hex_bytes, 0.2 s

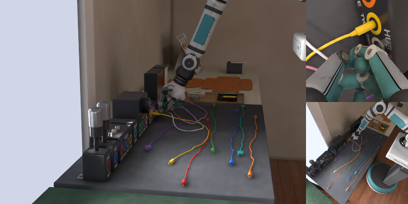R 42 485 1994, -46 89 8, -9 -14 99, 13, tips 0 16 122, 0 -6 143, 1 7 145, 16 -12 100, 23 8 78. Base. Camera 519, 0 21 98, 100 0 0

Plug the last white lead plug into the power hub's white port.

825802815800800800DE78008008008308498098187B87D9800800800800800800800800800
